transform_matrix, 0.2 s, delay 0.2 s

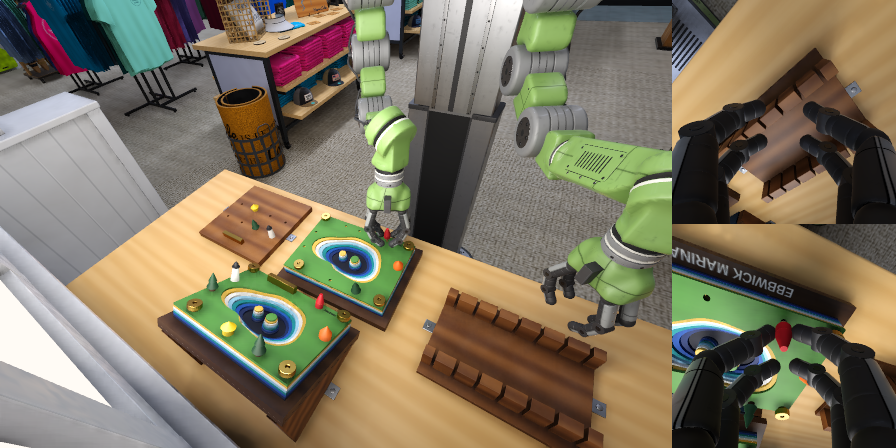R 436 32 81, 16 7 -99, -40 92 0, 12, tips 19 -14 147, 18 14 147, -18 12 146, -18 -12 146. L 475 390 131, 0 -1 -100, 67 74 -1, 34, tips 18 25 147, 18 -25 147, -18 -24 146, -18 24 146. Base. Camera 873 235 622, -55 -44 -71, -54 83 -10
right matrix: -0.905 -0.396 0.155 0.436 -0.390 0.918 0.069 0.032 -0.170 0.002 -0.985 0.081; gripper: 0.012; thumb: 0.019 -0.014 0.147; index: 0.018 0.014 0.147; middle: -0.018 0.012 0.146; ring: -0.018 -0.012 0.146
left matrix: -0.742 0.671 -0.001 0.475 0.671 0.742 -0.006 0.390 -0.004 -0.005 -1.000 0.131; gripper: 0.034; thumb: 0.018 0.025 0.147; index: 0.018 -0.025 0.147; middle: -0.018 -0.024 0.146; ring: -0.018 0.024 0.146
base: 0.000 0.000 0.000

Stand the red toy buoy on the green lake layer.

right matrix: -0.905 -0.396 0.155 0.436 -0.390 0.918 0.069 0.033 -0.170 0.002 -0.985 0.076; gripper: 0.000; thumb: 0.019 -0.010 0.146; index: 0.018 0.008 0.145; middle: -0.018 0.010 0.145; ring: -0.018 -0.009 0.145
left gripper: 0.033; thumb: 0.019 0.025 0.146
